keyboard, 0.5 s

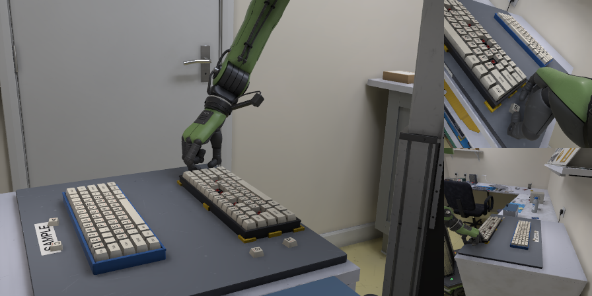R -38 346 1012, 0 100 -1, -67 -1 -74, 14, tips 17 27 106, 17 67 108, 6 44 74, -10 41 66. Base. Camera 364, 0 28 96, 100 -1 0

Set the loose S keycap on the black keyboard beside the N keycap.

> d1 f4 s1 j1 x4 thumb 0 4 0 index 0 -4 -1
